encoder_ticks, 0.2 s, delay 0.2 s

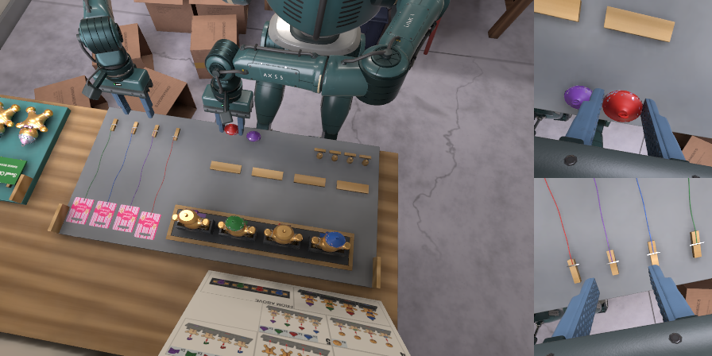R joints 100 92 -98 119 86 -83 -153, 370 -422 108, 18 0 -98, 1 -100 0, 54. L joints 93 -17 -96 80 84 -85 -84, 365 -178 84, 17 0 -98, -1 -100 -1, 41. Torso joints 330. Base. Camera 733 -22 746, -35 -6 -94, -17 98 1
3185,3100,933,3407,3024,1107,305,54,3108,1858,958,2954,3007,1078,1095,41,330,0,0,2048

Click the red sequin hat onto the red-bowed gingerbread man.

3185,3100,933,3407,3024,1107,304,54,3126,1972,986,2941,3021,1064,964,1,330,0,0,2048
